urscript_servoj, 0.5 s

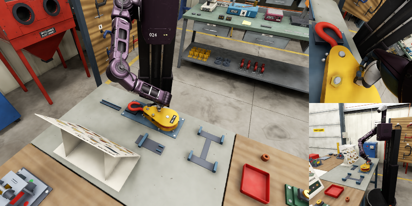R joints 58 9 -119 83 98 -66 -114, 246 2 63, 0 0 -100, -99 -10 0, 7, tips 14 25 90, 15 53 91, 5 36 62, -8 34 55, -17 33 50. Torso joints 908. Base. Camera 918 -58 787, -70 4 -71, 4 100 2
servoj([1.0178, 0.1631, -2.0736, 1.4554, 1.7122, -1.1572, -1.9833])
rq_move(232)
set_thumb([0.014, 0.025, 0.090])
set_index([0.015, 0.053, 0.091])
set_middle([0.005, 0.036, 0.062])
set_ring([-0.008, 0.034, 0.055])
set_little([-0.017, 0.033, 0.050])
set_torso([0.908])
set_base([0.000, 0.000, 0.0000])

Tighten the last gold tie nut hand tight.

servoj([0.9502, 0.4815, -2.0175, 1.7063, 1.4870, -0.5788, -1.1018])
rq_move(255)
set_thumb([0.017, 0.046, 0.078])
set_index([0.019, 0.032, 0.077])
set_middle([0.005, 0.036, 0.056])
set_ring([-0.008, 0.034, 0.050])
set_little([-0.017, 0.033, 0.046])
set_base([0.000, 0.000, 0.0001])
